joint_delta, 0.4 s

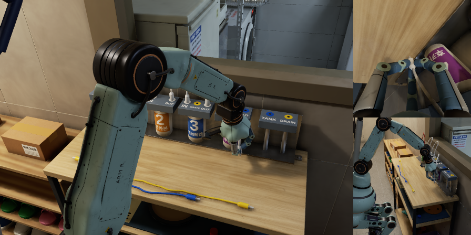R joints 22 11 105 8 33 -29, 505 -195 56, 30 -12 -95, 96 5 29, 9, tips 0 -13 145, 11 6 145, -11 6 145. Torso joints 53. Base. Camera -277 -303 718, 76 31 -57, 34 -94 -5

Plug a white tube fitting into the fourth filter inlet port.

R504451489513571500491t500515492i481490487m520489487 B500500500
